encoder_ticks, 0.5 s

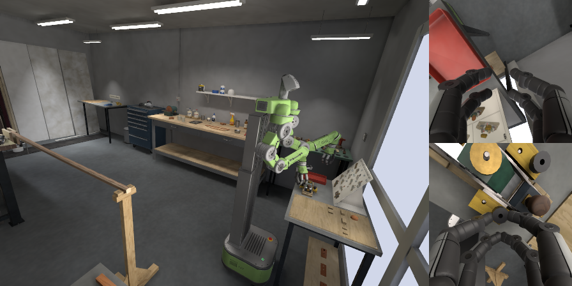R joints -63 -34 69 70 119 134 -120, 277 79 46, 17 -10 -98, 62 -76 18, 16, tips 17 -17 145, 18 16 145, -18 5 146, -18 -4 146. L joints 38 2 58 58 108 162 -53, 441 475 135, 0 0 -100, 54 84 0, 26, tips 18 21 146, 18 -21 147, -18 -21 147, -18 21 147. Torso joints 802. Base. Camera 278 -1432 766, -44 84 -32, 87 49 8
1335,1665,2836,2844,3399,3575,685,16,17,-17,145,18,16,145,-18,5,146,-18,-4,146,2476,2066,2707,2706,3276,3887,1449,26,18,21,146,18,-21,147,-18,-21,147,-18,21,147,802,0,0,2048

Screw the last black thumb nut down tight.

1343,1674,2808,2877,3414,3577,793,1,18,8,132,18,-22,123,-18,-33,118,-18,35,117,2476,2064,2709,2706,3276,3887,1448,26,18,21,146,18,-21,147,-18,-21,147,-18,21,147,802,0,0,2048
